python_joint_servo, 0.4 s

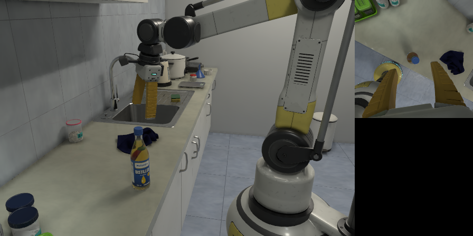R joints 60 -3 106 0 79 123, 260 -401 304, 9 -17 -98, -6 -98 16, 90. Torso joints 82. Camera 653 420 618, -51 -79 -35, -84 54 0
arm.servo_j([1.049, -0.054, 1.847, -0.002, 1.379, 2.149])
arm.gripper.move(0.090)
torso.move(0.082)

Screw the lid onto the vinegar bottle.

arm.servo_j([1.049, -0.167, 1.800, -0.006, 1.275, 2.076])
